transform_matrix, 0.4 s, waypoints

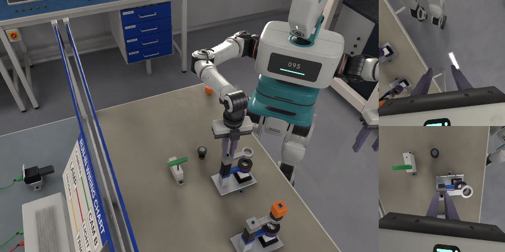R 565 -138 211, 0 0 -100, -53 85 0, 17. L 421 310 290, 0 0 -100, -44 90 0, 60. Base. Camera 1303 -6 1135, -64 -25 -73, -37 93 1
right matrix: -0.845 -0.535 -0.002 0.565 -0.535 0.845 0.002 -0.138 0.000 0.003 -1.000 0.211; gripper: 0.017
left matrix: -0.899 -0.438 0.000 0.421 -0.438 0.899 -0.003 0.310 0.001 -0.003 -1.000 0.290; gripper: 0.060
base: 0.000 0.000 0.000

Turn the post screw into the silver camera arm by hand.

right matrix: -0.848 -0.530 -0.002 0.566 -0.530 0.848 0.003 -0.138 0.000 0.003 -1.000 0.211; gripper: 0.000
